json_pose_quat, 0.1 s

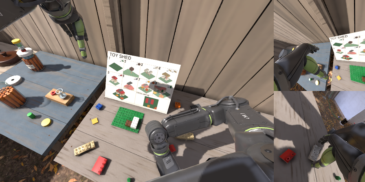R 134 -166 43, -1 1 -100, -97 -25 0, 82, tips 15 -2 125, 24 94 125, 6 96 125, -10 41 66, -22 39 60. L 528 56 431, 0 0 -100, -100 0 0, 96, tips 15 12 123, 21 -106 124, 4 -106 125, -13 -107 122, -28 -104 102. Base. Camera 97 -21 653, 62 -17 -77, -26 -96 0
{"right": {"position": [0.134, -0.166, 0.043], "rotation": [0.002, -0.792, 0.611, 0.006], "gripper": 0.082, "thumb": [0.015, -0.002, 0.125], "index": [0.024, 0.094, 0.125], "middle": [0.006, 0.096, 0.125], "ring": [-0.010, 0.041, 0.066], "little": [-0.022, 0.039, 0.060]}, "left": {"position": [0.528, 0.056, 0.431], "rotation": [0.000, 0.707, -0.707, -0.001], "gripper": 0.096, "thumb": [0.015, 0.012, 0.123], "index": [0.021, -0.106, 0.124], "middle": [0.004, -0.106, 0.125], "ring": [-0.013, -0.107, 0.122], "little": [-0.028, -0.104, 0.102]}, "base": [0.000, 0.000, 0.000]}

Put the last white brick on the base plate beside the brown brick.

{"right": {"position": [0.134, -0.166, 0.025], "gripper": 0.074, "thumb": [0.015, 0.002, 0.125], "index": [0.024, 0.088, 0.125], "middle": [0.006, 0.091, 0.125], "little": [-0.021, 0.039, 0.060]}}
